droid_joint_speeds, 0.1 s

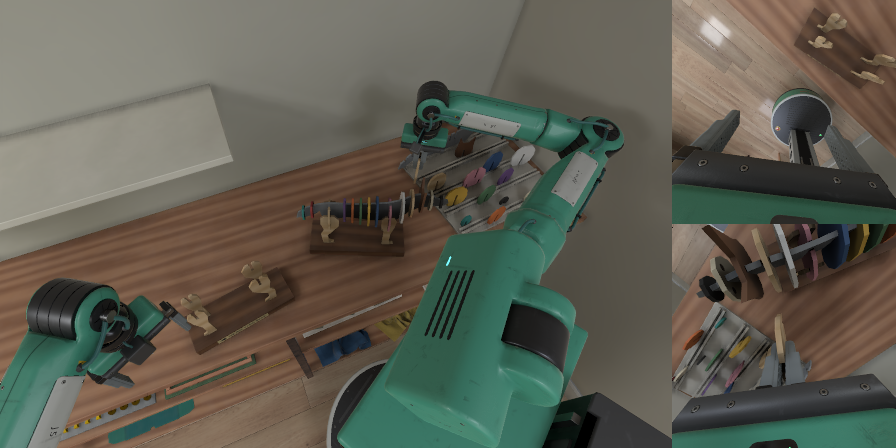R joints 78 95 -66 122 -83 100 -86, 387 -501 262, 0 -1 -100, 91 41 -1, 5. L joints 117 55 -92 115 -67 101 -118, 477 252 380, -1 0 -100, 0 -100 0, 110. Torso joints 638. Base. Camera 122 159 994, 37 -41 -83, -78 -62 -4

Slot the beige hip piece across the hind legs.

[0.03, -0.64, 0.16, 0.06, 0.02, 0.24, 0.32, 1.00, 0.00, 0.00, 0.00, 0.00, 0.00, 0.00, 0.00, 0.00, 0.000, 0.000, 0.000, 0.00]
